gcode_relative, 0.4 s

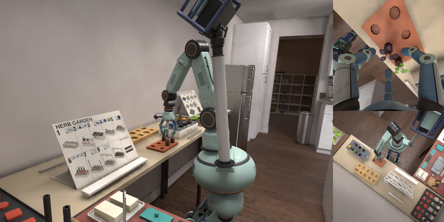R 272 -157 101, 0 0 -100, 17 -98 0, 65, tips 0 -41 147, 35 20 147, -35 20 146. Base. Camera -86 1150 517, 27 -94 -19, -96 -28 3

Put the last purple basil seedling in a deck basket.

G91 G1 X0.3 Y-0.3 Z-46.8 A0.0 B0.0 C0.0 S65.2
